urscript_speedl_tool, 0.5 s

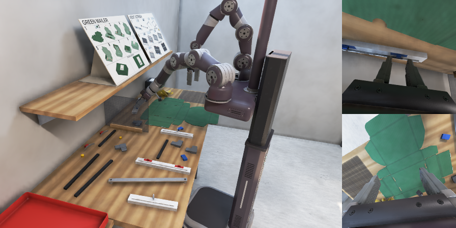R 159 448 1411, 0 100 0, -51 0 -86, 94. L -202 640 1443, -66 75 3, -5 -1 -100, 34. Base. Camera 681, 2 44 90, 100 -4 0

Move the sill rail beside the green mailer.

speedl(in_tool([0.000, 0.000, 0.000, 0.00, 0.00, 0.00]), a=5) # right
rq_move(0) # right
speedl(in_tool([0.008, 0.000, 0.011, 0.01, 0.00, 0.01]), a=5) # left
rq_move(163) # left
set_base([0.000, 0.000, 0.000])
